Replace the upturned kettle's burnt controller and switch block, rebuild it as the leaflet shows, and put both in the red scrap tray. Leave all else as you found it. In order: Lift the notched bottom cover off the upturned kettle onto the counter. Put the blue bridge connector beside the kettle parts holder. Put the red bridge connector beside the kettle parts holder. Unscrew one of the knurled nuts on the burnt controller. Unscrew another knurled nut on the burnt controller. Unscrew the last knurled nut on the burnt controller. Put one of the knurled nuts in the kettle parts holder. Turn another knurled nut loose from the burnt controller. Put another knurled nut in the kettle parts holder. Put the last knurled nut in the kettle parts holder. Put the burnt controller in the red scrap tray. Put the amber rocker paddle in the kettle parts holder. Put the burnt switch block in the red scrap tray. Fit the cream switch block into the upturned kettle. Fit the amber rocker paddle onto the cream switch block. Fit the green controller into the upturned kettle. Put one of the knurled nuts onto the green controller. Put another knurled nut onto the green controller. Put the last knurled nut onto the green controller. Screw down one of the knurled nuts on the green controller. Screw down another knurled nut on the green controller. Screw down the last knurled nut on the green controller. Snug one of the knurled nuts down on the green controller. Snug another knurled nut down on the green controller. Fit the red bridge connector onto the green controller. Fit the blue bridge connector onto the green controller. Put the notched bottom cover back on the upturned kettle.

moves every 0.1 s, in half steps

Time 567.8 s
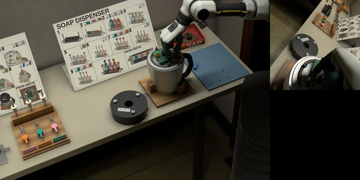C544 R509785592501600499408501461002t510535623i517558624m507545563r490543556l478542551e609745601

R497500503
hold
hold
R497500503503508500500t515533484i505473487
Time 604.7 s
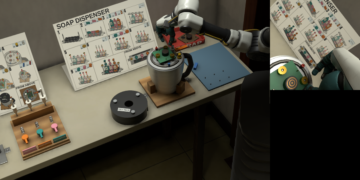C544 R504780607503600500426502568012t515528624i515566626m506543574r490540566l478540559e590769577

Rt500477502i501525502m498512532
Rt500466500i504532500m498539547
Rt500469497i507527497m498561538
Rm502547518
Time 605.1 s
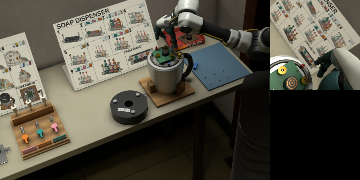C544 R504780607503600500426502568077t515496625i519599626m504577623r490540566l478540559e590769577

Ri505507498m503529502
Rm502510499
hold
R501492507503492497500t500511501i500486501m500488500
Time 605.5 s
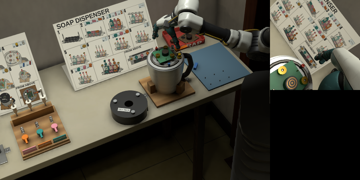C544 R504780607503600500426502568096t515488623i524606624m506606625r490540566l478540559e590769577

R504484521507480493500i500485501m500488500
R507486538507464487500t500514501i500487500m500488500
R512498548506452483500t500512500i500489500m500488500
R516518555503444480500t500512500i500488500m500488500
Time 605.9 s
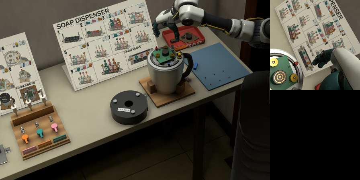C544 R506779615511599506413506549072t515503625i524589625m506591625r490540566l478540559e595761588

R520538554496440482500t500512500i500487500m500488500
R527558549490442484500t500511500i500488500m500488500
R534574551486444492500t500510500i500488500m500488500
R540582548483452500500t500509500i500489500m500488500
